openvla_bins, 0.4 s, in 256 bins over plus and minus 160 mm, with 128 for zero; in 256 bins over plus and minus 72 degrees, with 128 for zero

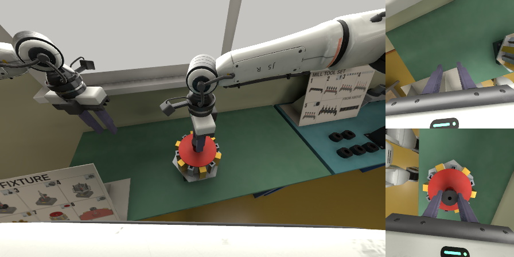R 19 50 465, -1 62 79, -20 -77 60, 43. L -310 5 463, 0 62 79, 100 2 -1, 42. Base. Head 1 52. Camera 605, 0 -62 -79

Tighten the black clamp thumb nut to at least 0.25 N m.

128 128 128 128 128 128 115 128 128 128 128 128 128 83 128 128 128 128 128
